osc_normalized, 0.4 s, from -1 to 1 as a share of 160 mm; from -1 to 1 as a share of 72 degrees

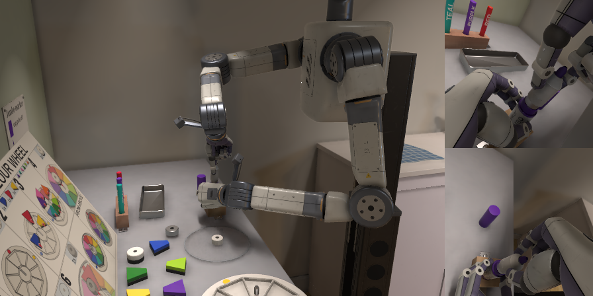R 408 6 154, 0 0 -100, -13 -99 0, 10, tips 16 30 125, 16 65 125, 7 45 63, -10 43 56, -22 42 51. L 409 10 77, -13 -89 -44, -99 15 0, 23, tips 15 -28 124, 22 -66 125, 5 -66 125, -10 -43 56, -22 -41 51. Camera 386 1118 568, 0 -95 -30, -100 0 0

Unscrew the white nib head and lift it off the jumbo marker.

[-0.001, 0.000, 0.103, 0.000, 0.000, 0.000, 1.00, 0.000, 0.000, 0.000, 0.000, 0.000, 0.000, 0.000, 0.000, 0.000, 0.000, 0.000, 0.000, 0.000, 0.000, 0.000, 0.000, 0.000, 0.000, 0.000, 0.000, 0.000, 0.59, -0.021, 0.259, 0.125, 0.013, -0.150, 0.057, -0.003, -0.129, 0.056, 0.000, 0.000, 0.000, 0.000, 0.000, 0.000]
